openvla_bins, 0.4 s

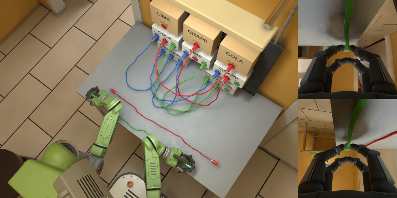R 208 338 1493, 80 51 33, 43 -86 29, 11, tips 18 -13 145, 18 14 146, -18 5 142, -18 -4 142. L -320 -28 1682, -60 -25 76, -61 75 -24, 11, tips 18 12 145, 18 -15 145, -18 -4 143, -18 5 143. Base. Camera 1571, -9 -36 -93

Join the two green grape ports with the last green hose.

126 84 80 124 110 84 1 128 116 139 128 143 144 128 143 144 128 113 144 149 90 61 129 131 135 0 128 140 138 128 113 143 128 113 143 128 143 143 128 128 128
